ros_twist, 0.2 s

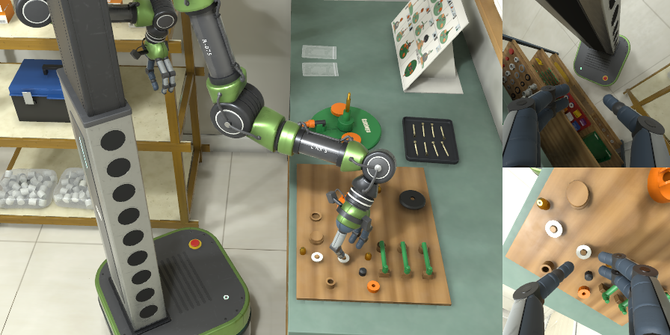R 298 -562 916, 0 0 -100, 97 26 0, 35, tips 0 -27 145, 12 26 146, -12 25 147. L 116 188 961, -9 -39 -92, -24 90 -36, 49, tips 0 34 146, 12 -32 146, -12 -33 147. Base. Camera -351 -1330 2118, 33 64 -69, 89 -46 -1

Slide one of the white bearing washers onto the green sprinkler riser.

right_twist: {linear: {x: -0.027, y: 0.016, z: -0.048}, angular: {x: 0.00, y: 0.00, z: -0.04}}
right_gripper: {position: 0.035}
right_thumb: {thumb_x: 0.000, thumb_y: 0.000, thumb_z: 0.000}
right_index: {index_x: 0.000, index_y: 0.000, index_z: 0.000}
right_middle: {middle_x: 0.000, middle_y: 0.000, middle_z: 0.000}
left_twist: {linear: {x: 0.000, y: 0.000, z: 0.000}, angular: {x: 0.00, y: 0.00, z: 0.00}}
left_gripper: {position: 0.050}
left_thumb: {thumb_x: 0.000, thumb_y: 0.000, thumb_z: 0.000}
left_index: {index_x: 0.000, index_y: 0.000, index_z: 0.000}
left_middle: {middle_x: 0.000, middle_y: 0.000, middle_z: 0.000}
cmd_vel: {linear: {x: 0.000, y: 0.000}, angular: {z: 0.00}}
